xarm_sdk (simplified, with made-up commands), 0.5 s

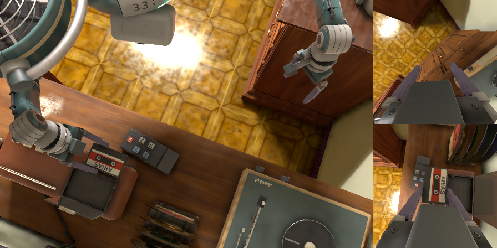R 334 -265 971, 31 31 -90, 70 -71 0, 63. L 386 305 973, 9 -8 -99, 99 8 9, 80. Camera 539 -103 1862, -20 9 -97, 42 91 0
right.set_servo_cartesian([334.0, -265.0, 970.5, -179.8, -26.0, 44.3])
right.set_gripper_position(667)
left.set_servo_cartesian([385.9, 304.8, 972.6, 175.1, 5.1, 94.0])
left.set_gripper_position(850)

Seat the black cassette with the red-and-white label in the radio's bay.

right.set_servo_cartesian([367.7, -335.0, 966.4, -180.0, -25.6, 43.9])
right.set_gripper_position(561)
left.set_servo_cartesian([385.9, 304.9, 972.4, 175.1, 5.0, 94.0])
